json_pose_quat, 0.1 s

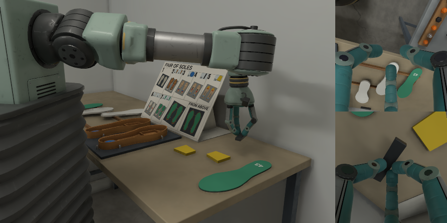R 366 -586 878, -3 -6 -100, 35 93 -7, 7, tips 0 -16 146, 8 6 145, -7 5 145. L 440 297 1046, 0 0 -100, -7 100 0, 29, tips 0 23 146, 20 -11 147, -19 -11 147. Base. Camera -524 -519 1176, 95 19 -26, 19 -98 -1
{"right": {"position": [0.366, -0.586, 0.878], "rotation": [0.011, -0.178, -0.983, 0.033], "gripper": 0.007, "thumb": [0.000, -0.016, 0.146], "index": [0.008, 0.006, 0.145], "middle": [-0.007, 0.005, 0.145]}, "left": {"position": [0.440, 0.297, 1.046], "rotation": [0.002, -0.033, 0.999, -0.001], "gripper": 0.029, "thumb": [0.000, 0.023, 0.146], "index": [0.020, -0.011, 0.147], "middle": [-0.019, -0.011, 0.147]}, "base": [0.000, 0.000, 0.000]}

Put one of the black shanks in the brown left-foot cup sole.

{"right": {"position": [0.369, -0.508, 0.879], "rotation": [0.009, 0.056, -0.998, 0.009], "gripper": 0.000, "thumb": [0.000, -0.012, 0.145], "index": [0.006, 0.003, 0.144], "middle": [-0.004, 0.002, 0.144]}, "left": {"position": [0.440, 0.298, 1.046], "gripper": 0.030, "thumb": [0.000, 0.023, 0.147], "middle": [-0.020, -0.012, 0.147]}}
